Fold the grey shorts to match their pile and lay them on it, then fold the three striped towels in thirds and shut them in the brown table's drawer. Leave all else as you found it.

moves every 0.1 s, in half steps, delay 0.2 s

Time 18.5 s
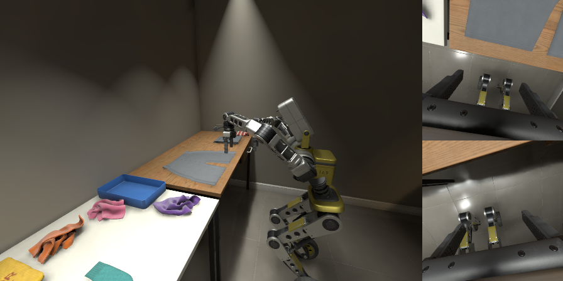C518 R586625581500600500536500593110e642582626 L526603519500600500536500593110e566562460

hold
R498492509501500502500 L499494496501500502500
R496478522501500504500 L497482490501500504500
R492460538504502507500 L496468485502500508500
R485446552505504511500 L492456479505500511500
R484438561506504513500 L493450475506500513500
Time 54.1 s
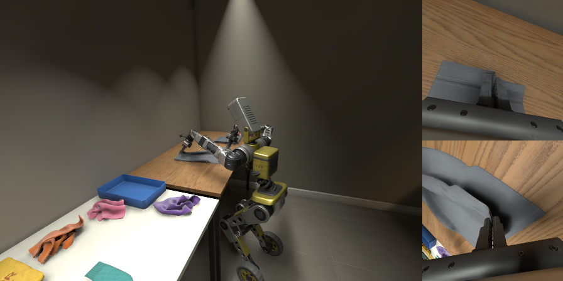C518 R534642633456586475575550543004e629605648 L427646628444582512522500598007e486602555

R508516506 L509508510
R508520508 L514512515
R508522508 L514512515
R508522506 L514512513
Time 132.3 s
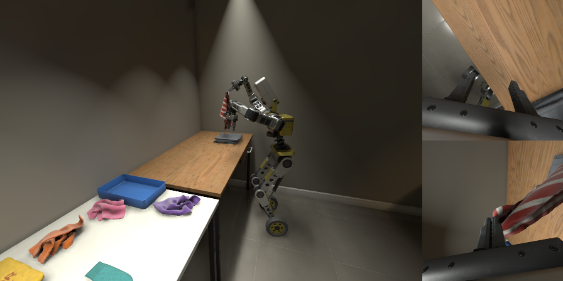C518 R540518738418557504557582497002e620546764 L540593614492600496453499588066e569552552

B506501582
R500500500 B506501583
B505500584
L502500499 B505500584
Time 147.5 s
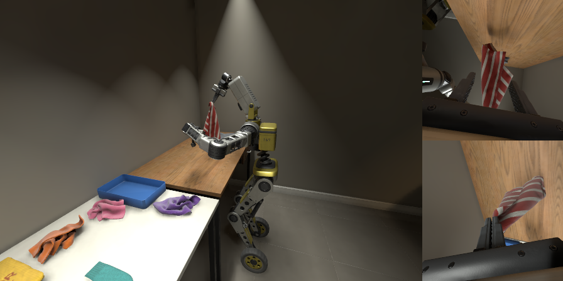C518 R503535615451585518580552471002e564524658 L483589552533543584408497538066e508577449

R499504488498500499500 L501500498505496495500
hold
R500500500 L500500500
hold
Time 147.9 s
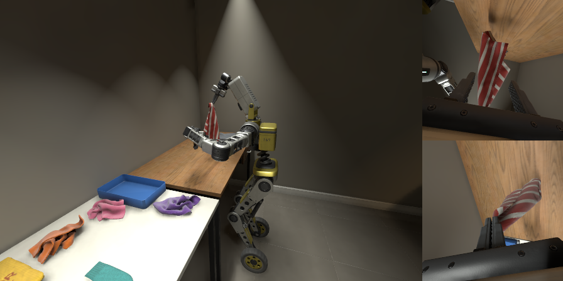C518 R502536611453586517581550470002e562523656 L483589551532537587406500534066e510578447

hold
hold
hold
hold
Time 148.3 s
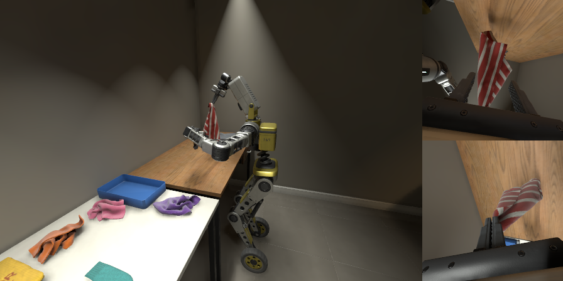C518 R502536611453586517581550470002e562523656 L483589551532537587406500534066e510578447

hold
hold
hold
hold
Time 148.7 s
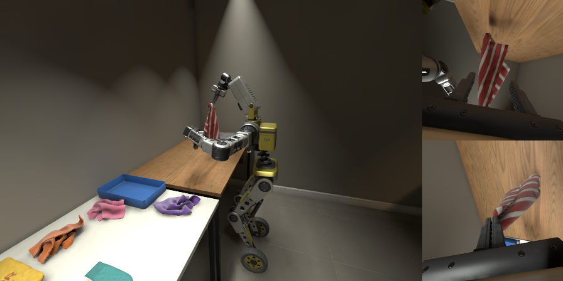C518 R502536611453586517581550470002e562523656 L483589551532538587406500534066e510578447

hold
hold
hold
hold
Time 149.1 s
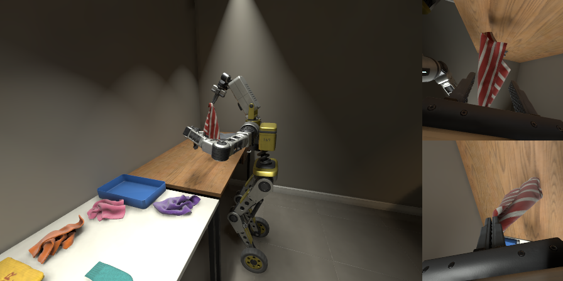C518 R502536611453586517581550470002e562523656 L483589551532538587406500534066e510578447

hold
hold
hold
hold
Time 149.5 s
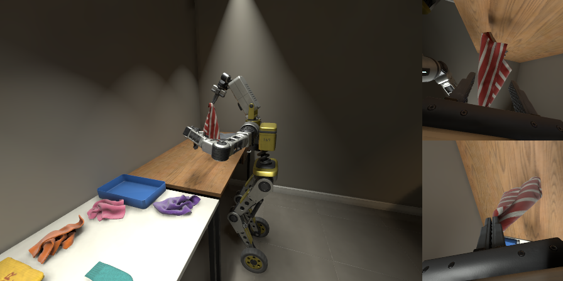C518 R502536611452586517581550470002e562523656 L483589551532538587406500534066e510578447

hold
hold
hold
hold
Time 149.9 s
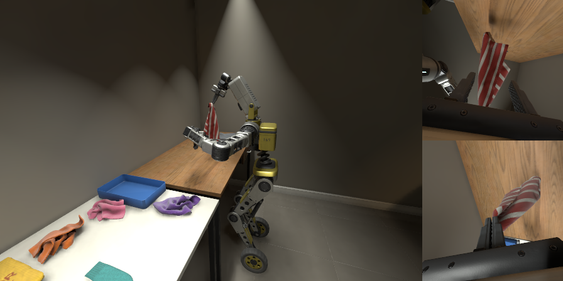C518 R502536611452586517581550470002e562523656 L483589551532538587406500534066e510578447

hold
hold
hold
hold
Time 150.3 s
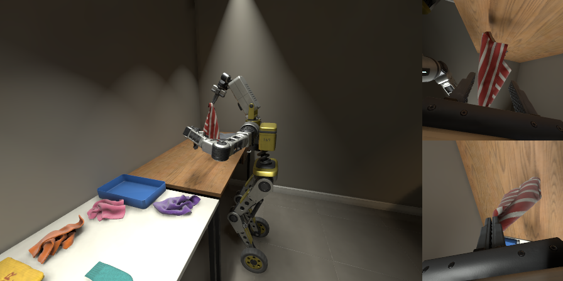C518 R502536611452586517581550470002e562523656 L483589551532538587406500534066e510578447

hold
hold
hold
hold
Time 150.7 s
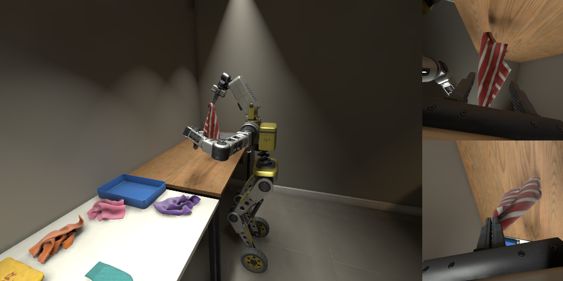C518 R502536611453586517581550470002e562523656 L483589551532538587406500534066e510578447

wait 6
R499498498499496498500 L501502504502500499486
R498494499500492500500 L504504505504502499500
R497492497500486500500 L505508509505504496500
R497490497500482500500e503500503 L503510512507504496500
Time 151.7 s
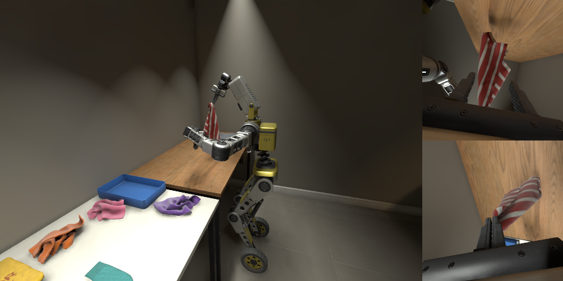C518 R502536611453587516582550471002e562523656 L483589551532537587406500534059e510578447

R495488495500480500500 L504512513509504495500
R496488495500480500500 L506510513509504495500
R496488495500480500500 L505512511509504495500
R495488497500480500500 L503512512509504495500
